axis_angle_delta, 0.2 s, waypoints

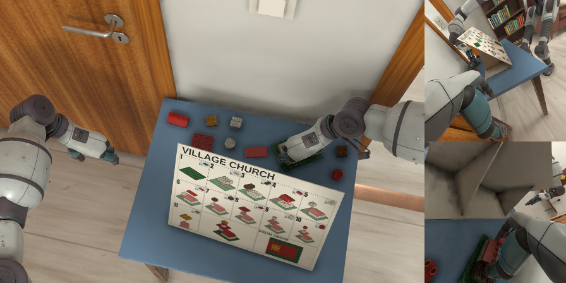R 687 -210 52, 27 1 -96, -10 99 -2, 40, tips 21 16 153, 21 97 154, 9 56 79. L 810 339 95, 0 0 -100, 40 92 0, 50, tips 21 -10 153, 21 -106 155, 9 -54 93. Base. Camera 227 138 1449, 37 -8 -93, -28 -96 -2

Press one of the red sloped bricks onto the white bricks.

right position: 0.0 0.0 0.6; rotation: 0.63 0.09 0.77 0.6; gripper: 4.0; thumb: 0.0 0.0 0.0; index: 0.0 0.0 0.0; middle: 0.0 -0.1 0.1
left position: 0.1 0.0 0.1; rotation: -0.13 -0.99 -0.06 0.1; gripper: 5.1; thumb: 0.0 0.0 0.0; index: 0.0 0.0 0.0; middle: 0.0 0.0 -0.1
base: 0.0 0.0 0.0
